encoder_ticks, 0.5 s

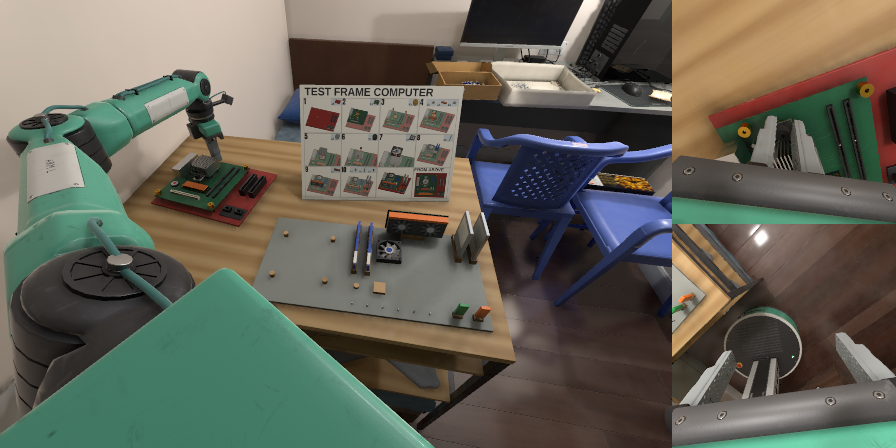R joints 113 56 -91 124 -69 98 -111, 442 -235 283, 0 0 -100, 0 -100 0, 110. L joints 59 81 -64 56 89 -84 -36, 464 826 58, 0 0 -100, -16 -99 0, 17. Torso joints 603. Base. Head 40 47. Camera 115 53 574, 52 44 -73, 64 -77 0
3335,2688,1010,3459,1261,3158,785,110,2714,2975,1325,2684,3061,1098,1639,17,603,0,0,2048,2502,2584

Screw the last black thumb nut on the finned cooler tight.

3335,2688,1010,3459,1261,3158,785,110,2695,2973,1354,2673,3051,1093,2285,17,603,0,0,2048,2502,2584
